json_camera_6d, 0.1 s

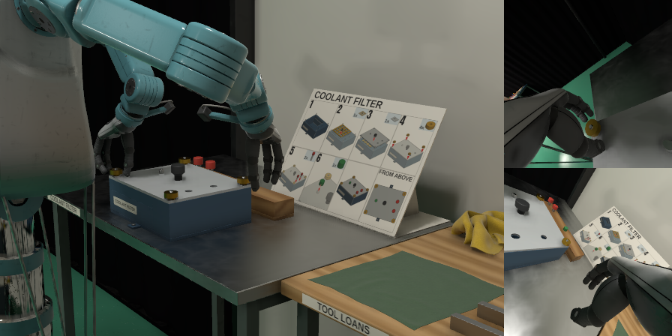R 22 25 1416, 0 97 24, 47 -21 86, 49, tips 16 15 124, 23 79 125, 6 79 125. L -318 2 1671, 0 97 24, 85 13 -51, 46, tips 15 -16 125, 24 -78 125, 6 -77 126. Base. Camera 511, 0 -97 -24
{"right": {"position": [0.022, 0.025, 1.416], "rotation": [-0.885, -0.116, 0.451, 0.465, -0.213, 0.859], "gripper": 0.049, "thumb": [0.016, 0.015, 0.124], "index": [0.023, 0.079, 0.125], "middle": [0.006, 0.079, 0.125]}, "left": {"position": [-0.318, 0.002, 1.671], "rotation": [0.526, -0.201, 0.826, 0.851, 0.128, -0.510], "gripper": 0.046, "thumb": [0.015, -0.016, 0.125], "index": [0.024, -0.078, 0.125], "middle": [0.006, -0.077, 0.126]}, "base": [0.000, 0.000, 0.000]}

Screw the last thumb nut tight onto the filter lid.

{"right": {"position": [0.022, 0.024, 1.416], "rotation": [-0.885, -0.115, 0.451, 0.465, -0.213, 0.859], "gripper": 0.048, "thumb": [0.016, 0.016, 0.124], "index": [0.023, 0.079, 0.125], "middle": [0.006, 0.079, 0.125]}, "left": {"position": [-0.319, 0.002, 1.671], "rotation": [0.321, -0.224, 0.920, 0.947, 0.079, -0.311], "gripper": 0.046, "thumb": [0.015, -0.016, 0.125], "index": [0.024, -0.077, 0.125], "middle": [0.006, -0.078, 0.126]}, "base": [0.000, 0.000, 0.000]}
